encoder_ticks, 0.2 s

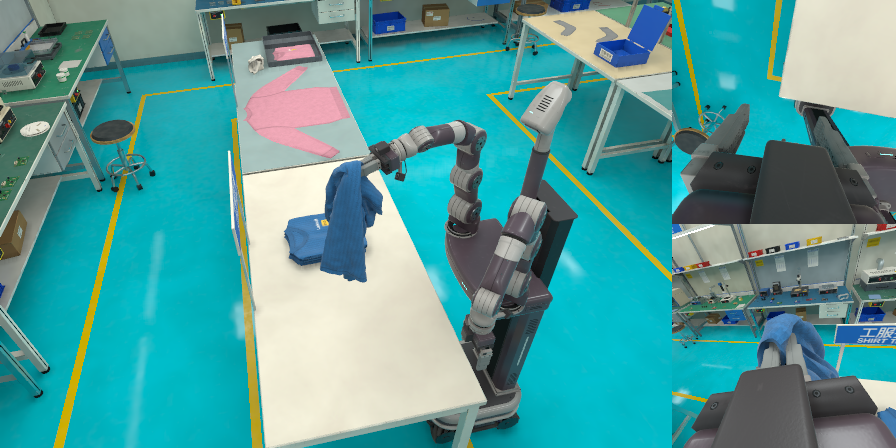R joints -28 9 -16 82 -28 29 27, 531 3 743, 95 25 -18, 25 -97 1, 11. L joints 44 -2 11 117 0 54 -44, 272 391 317, 0 0 -100, 0 -100 0, 94. Torso joints 740. Base. Camera 780 1105 1536, -12 -74 -66, -98 20 -4
1732,2145,1870,2984,1732,2373,2355,11,2544,2027,2170,3383,2048,2661,1552,94,740,0,0,2048

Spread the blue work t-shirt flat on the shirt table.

1733,2144,1869,2985,1734,2371,2353,6,2545,2027,2170,3383,2048,2661,1551,94,740,0,0,2048
